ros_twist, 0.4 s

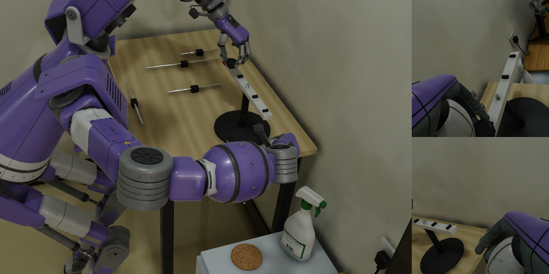R 531 -206 193, -34 66 -67, 89 46 0, 39, tips 15 20 125, 21 74 126, 4 74 125, -12 75 122. L 506 165 213, 0 0 -100, -87 50 0, 23, tips 15 -27 124, 24 -64 126, 6 -65 125, -10 -43 56. Base. Camera 241 -1098 997, 12 75 -65, 99 -12 5

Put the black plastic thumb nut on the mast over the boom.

right_twist: {linear: {x: 0.000, y: 0.000, z: 0.000}, angular: {x: 0.00, y: 0.00, z: 0.00}}
right_gripper: {position: 0.040}
right_thumb: {thumb_x: 0.000, thumb_y: 0.000, thumb_z: 0.000}
right_index: {index_x: 0.000, index_y: 0.000, index_z: 0.000}
right_middle: {middle_x: 0.000, middle_y: 0.000, middle_z: 0.000}
right_ring: {ring_x: 0.000, ring_y: 0.000, ring_z: 0.000}
left_twist: {linear: {x: -0.001, y: 0.000, z: 0.001}, angular: {x: 0.00, y: 0.00, z: 0.00}}
left_gripper: {position: 0.008}
left_thumb: {thumb_x: 0.000, thumb_y: 0.000, thumb_z: 0.000}
left_index: {index_x: 0.000, index_y: 0.000, index_z: 0.000}
left_middle: {middle_x: 0.000, middle_y: 0.000, middle_z: 0.000}
left_ring: {ring_x: 0.000, ring_y: 0.000, ring_z: 0.000}
cmd_vel: {linear: {x: 0.021, y: -0.033}, angular: {z: 0.000}}
